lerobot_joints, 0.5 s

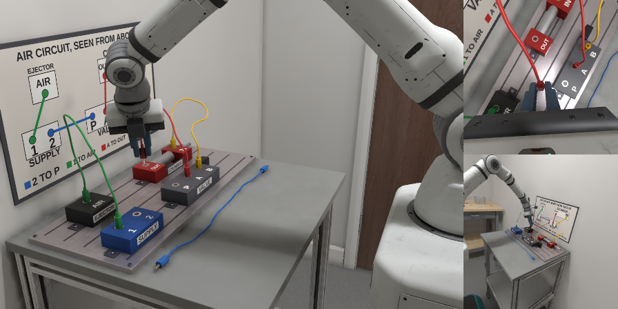R joints -11 40 89 -31 48 87, 690 33 136, 18 -36 -92, -83 -56 5, 14. Torso joints 544. Base. Camera 110 782 495, 41 -84 -37, -90 -43 -1
{"j1.pos": -10.9, "j2.pos": 40.4, "j3.pos": 88.6, "j4.pos": -31.1, "j5.pos": 48.4, "j6.pos": 86.6, "grip.pos": 13, "t1.pos": 543.7, "forward.pos": 0.0, "left.pos": 0.0, "turn_left.pos": 0.0}

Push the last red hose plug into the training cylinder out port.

{"j1.pos": -8.1, "j2.pos": 47.8, "j3.pos": 84.7, "j4.pos": -55.5, "j5.pos": 46.3, "j6.pos": 106.2, "grip.pos": 0, "t1.pos": 543.7, "forward.pos": 0.2, "left.pos": 0.0, "turn_left.pos": 0.0}
